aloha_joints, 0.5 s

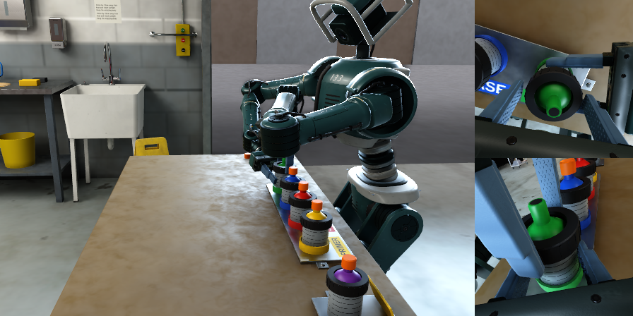R joints 78 36 -114 116 -21 25 -102, 263 54 47, -37 87 -33, 92 39 0, 56. L joints 79 26 -82 135 -95 99 113, 261 59 90, 0 -1 -100, 9 -100 1, 79. Torso joints 388. Base. Camera 507 1292 490, -8 -95 -29, -100 8 1
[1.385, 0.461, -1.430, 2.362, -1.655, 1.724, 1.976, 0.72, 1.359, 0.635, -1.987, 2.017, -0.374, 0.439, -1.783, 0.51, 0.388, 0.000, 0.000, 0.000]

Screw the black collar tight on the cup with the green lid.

[1.385, 0.461, -1.430, 2.362, -1.655, 1.724, 1.971, 0.27, 1.361, 0.634, -1.989, 2.018, -0.375, 0.438, -1.782, 0.42, 0.388, 0.000, 0.000, 0.000]
